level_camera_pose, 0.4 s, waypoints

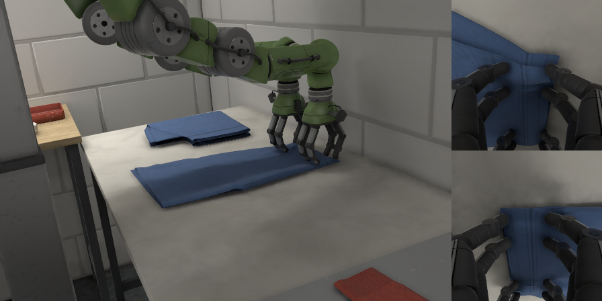R 212 433 1132, 0 100 0, -88 0 -47, 44, tips 18 -30 147, 18 30 146, -18 30 146, -18 -30 147. L 145 433 1246, -1 100 0, 88 1 47, 44, tips 18 30 147, 18 -30 147, -18 -30 147, -18 29 147. Base. Camera 452, -3 33 94, 100 9 0
R553608533500600500412500453044t500500500i500500500m500500500r500500500 L536608561499600500588501547044t500500500i500500500m500500500r500500500 B500500500

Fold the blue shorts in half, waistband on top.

R553609533500600500412500453044 L536609561500600500588500547044t500500501r500501500
